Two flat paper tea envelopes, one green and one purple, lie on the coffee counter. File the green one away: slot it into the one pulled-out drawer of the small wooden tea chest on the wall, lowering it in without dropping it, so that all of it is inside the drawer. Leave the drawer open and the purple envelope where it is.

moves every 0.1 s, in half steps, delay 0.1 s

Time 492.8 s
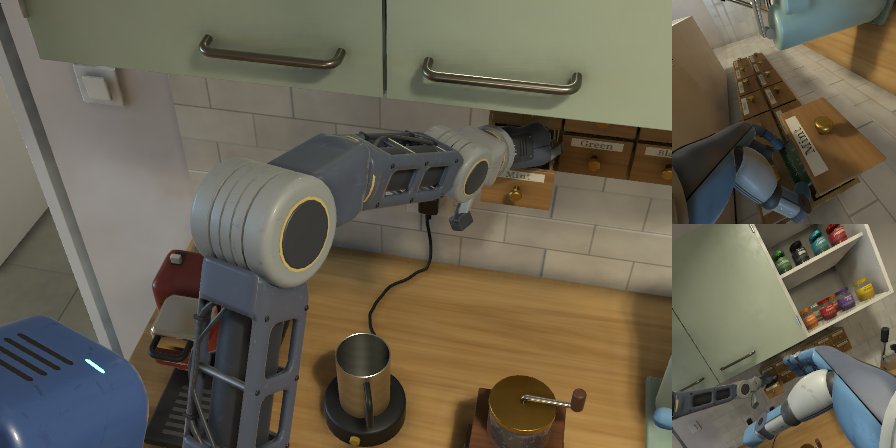C544 R559642351432514572571488570081t513490603i518589604m503590605r489590602e495621287 L547693483502554584400507498035t513493596i513429596m505462552r491464547e472633388

hold
Lt501491499i500509499
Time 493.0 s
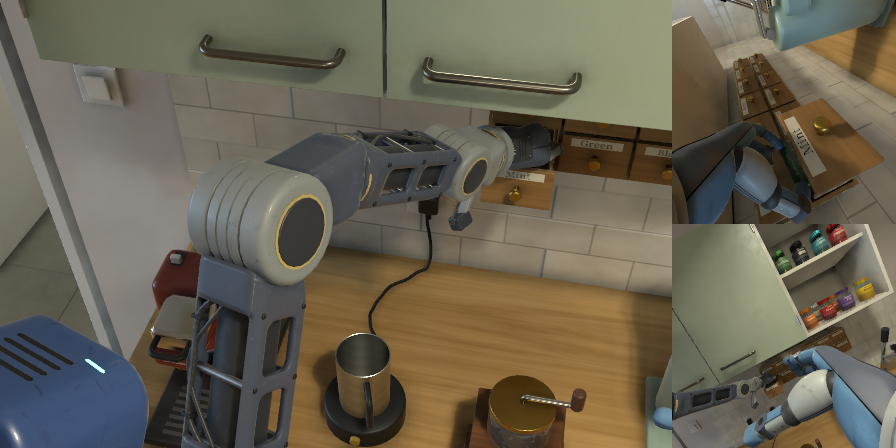C544 R559642351432514572571488570081t513490603i518589604m503590605r489590602e495621287 L547693483502555584400507498035t513493596i513429596m505462552r491464547e471634389

Lt500497500i500503500
Lt500501501i500499501
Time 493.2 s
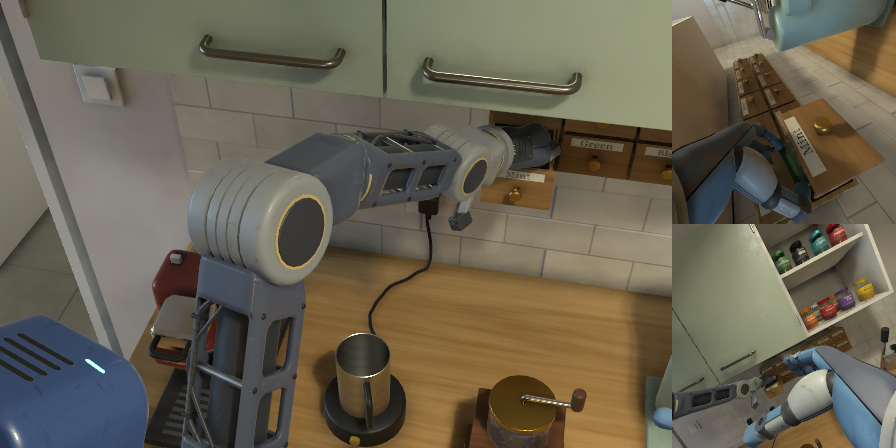C544 R559642351432514572571488570081t513490603i518589604m503590605r489590602e495621287 L547693483502555584400507498035t514493596i512429596m505462552r491464547e471634389

Lt499502503i500497504
Lt500506507i501497506
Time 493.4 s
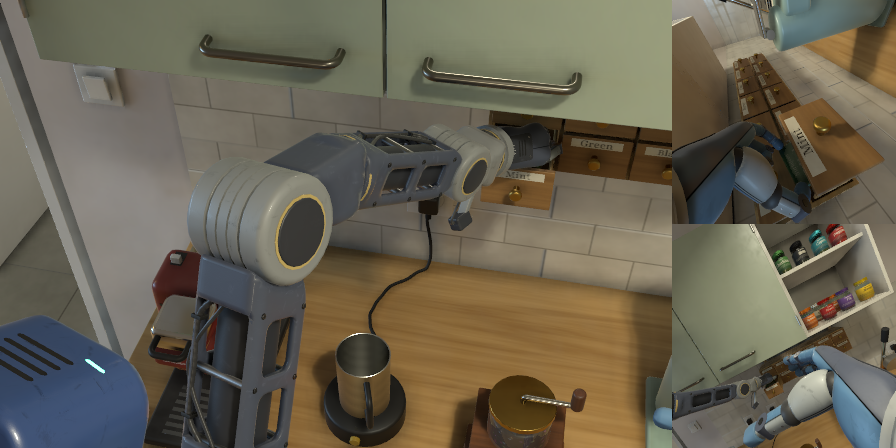C544 R559642351432514572571488570081t513490603i518589604m503590605r489590602e495621287 L547693483502555584400507498036t514494596i513428597m505462552r491464547e471634389

Lt500514507i500487507m500501504r500501504
Lt501513505m500500505r500502505
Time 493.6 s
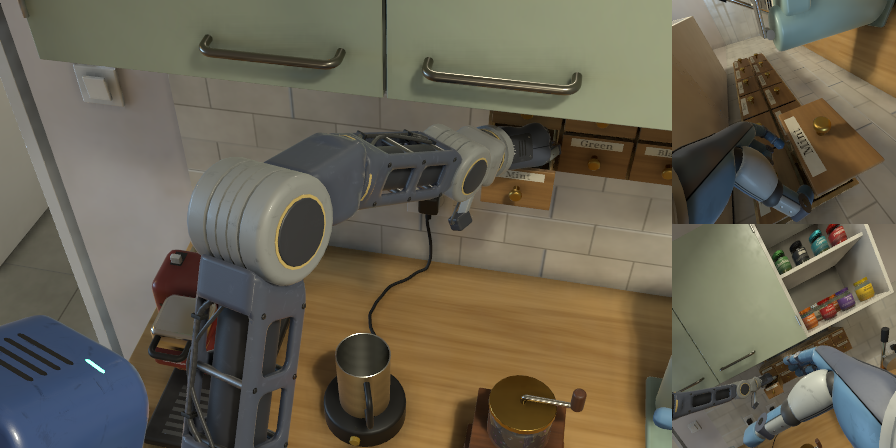C544 R559642351432514572571488570081t513490603i518589604m503590605r489590602e495621287 L547693483502555584400507498042t513498601i513425601m505463553r491464547e471634389

Lt500509501i500492502m500499506r500502506
Lt499504499i500495499m500500505r500501505
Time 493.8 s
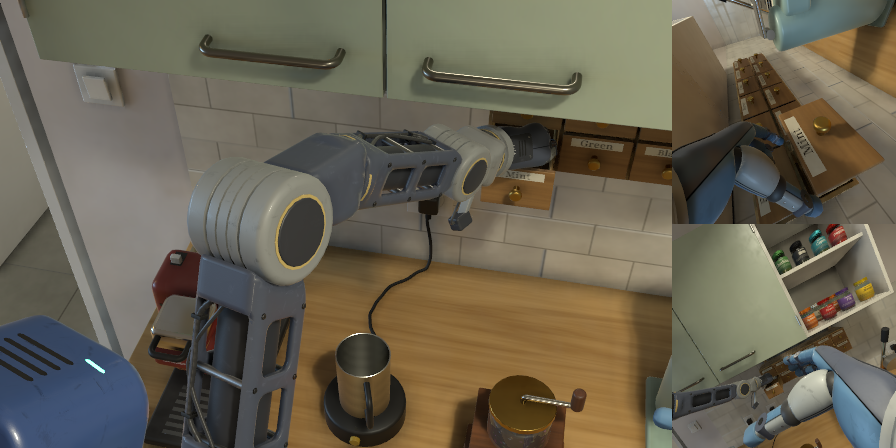C544 R559642351432514572571488570081t513490603i518589604m503590605r489590602e495621287 L547693483502555584400507498056t514508604i512415604m505463556r491466551e471634389

Lm500500504
Lm500501503r500500502
